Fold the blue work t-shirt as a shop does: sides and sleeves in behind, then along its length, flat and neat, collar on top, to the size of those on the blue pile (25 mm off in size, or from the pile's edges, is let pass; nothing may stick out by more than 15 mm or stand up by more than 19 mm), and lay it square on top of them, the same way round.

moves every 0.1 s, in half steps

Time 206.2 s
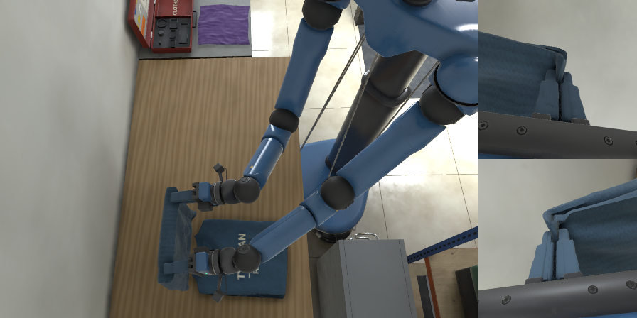C567 R443776335404528498528596499007e530785405 L441776284403521490479402500007e564766336

R501502502 L503502501
R501514502e499514498 L502514499e500518500
R500530500e499532498 L500530500e500534500
R500544500e500542500 L500544500e500544500
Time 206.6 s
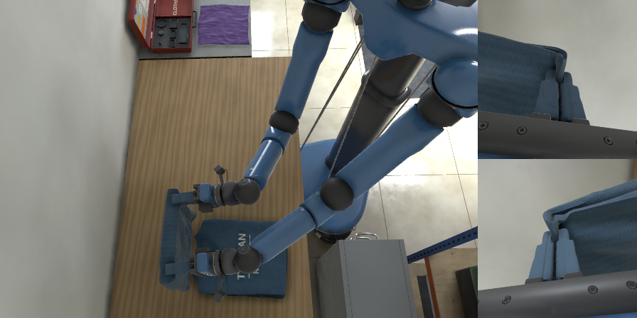C567 R443781335404528498528596499007e530789405 L442781284403521490479402500007e564770336

R500550500e501544502 L500550500e500542500
R500546500e501542502 L500546500e500540500
R501538502e500540500 L501538502e500540500
R503536501e499538498 L501536502e500540500
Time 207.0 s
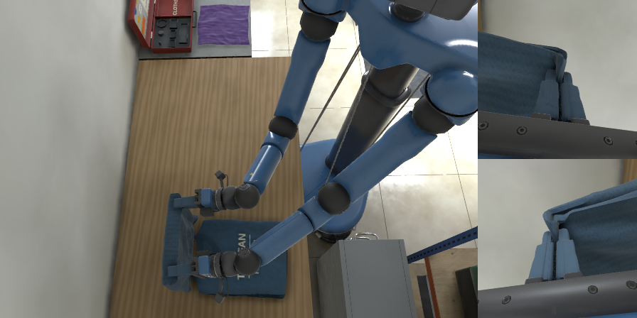C567 R443792335404527498527596499007e530799406 L441792284403521490479402500007e564779336

R503534501e499538498 L501534502e500540500
R501524502e498536496 L500524500e500540500
hold
hold
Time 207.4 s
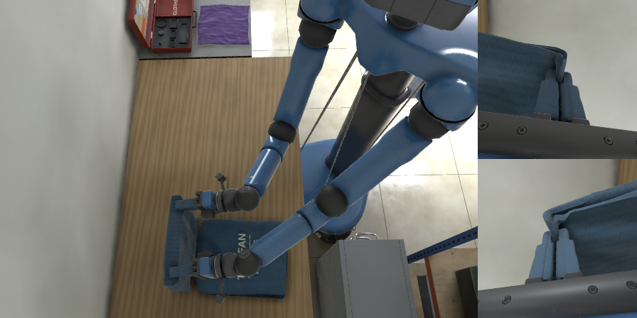C567 R442796335404528498528596499007e530806405 L441796284403521490479402500007e564786336

hold
L504500503
hold
hold
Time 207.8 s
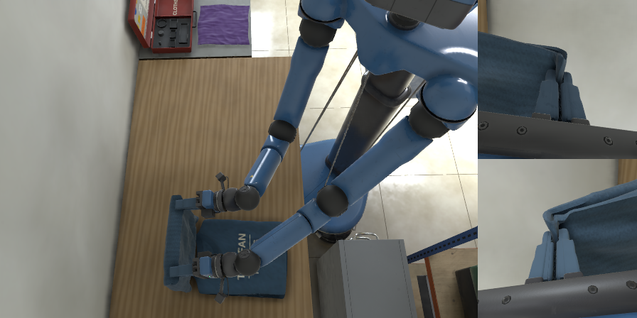C567 R443796335404527498527596499007e530805405 L442796284403521490479402500007e564786336

hold
hold
hold
hold
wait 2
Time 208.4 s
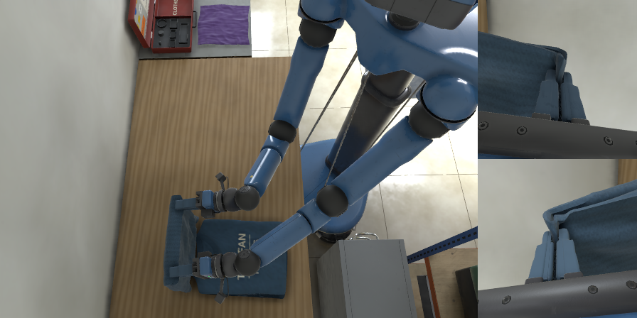C567 R443796335404528498528596499007e530805405 L442796284403521490479402500007e564786336

hold
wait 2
R503500501 L503498501
R509504500 L509500500
R515506499502500499500 L515506499499498498500
